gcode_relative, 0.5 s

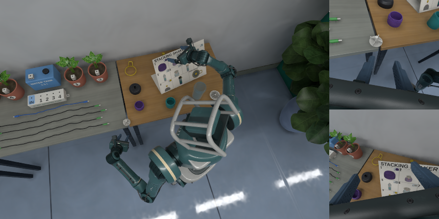R 507 -244 1237, 81 13 -57, 16 -99 0, 110. L 375 279 921, 50 -57 -65, -75 -66 0, 40. Base. Camera -18 300 2194, 28 -26 -93, -62 -78 3

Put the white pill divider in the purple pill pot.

T2 G91 G1 X87.9 Y-49.5 Z-34.8 A2.6 B2.4 C-4.5 S39.6
